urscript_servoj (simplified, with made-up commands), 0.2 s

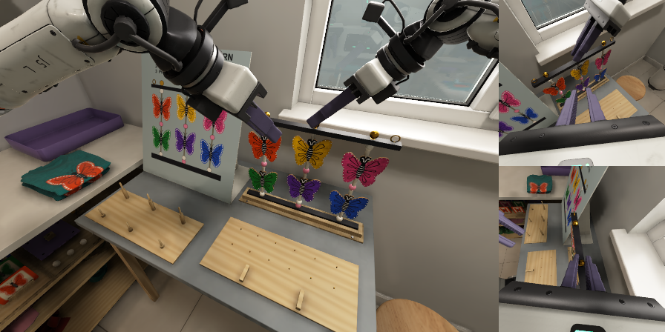R joints 111 23 -97 64 -57 63 -26, 626 -10 1051, 27 57 -77, 91 -42 1, 16. L joints 103 47 -71 118 -96 75 39, 495 80 1073, 56 -41 -72, -60 -80 0, 23. Torso joints 269. Base. Camera 152 23 1252, 77 21 -60, 26 -96 0
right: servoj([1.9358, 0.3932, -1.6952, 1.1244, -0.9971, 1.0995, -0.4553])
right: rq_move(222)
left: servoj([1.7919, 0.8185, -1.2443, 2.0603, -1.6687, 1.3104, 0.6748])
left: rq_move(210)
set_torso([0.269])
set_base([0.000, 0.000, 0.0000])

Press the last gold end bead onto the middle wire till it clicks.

right: servoj([1.9160, 0.3873, -1.7048, 1.1200, -1.0027, 1.0982, -0.4619])
right: rq_move(254)
left: servoj([1.7905, 0.8163, -1.2454, 2.0528, -1.6678, 1.3096, 0.6697])
set_base([0.000, 0.000, 0.0003])
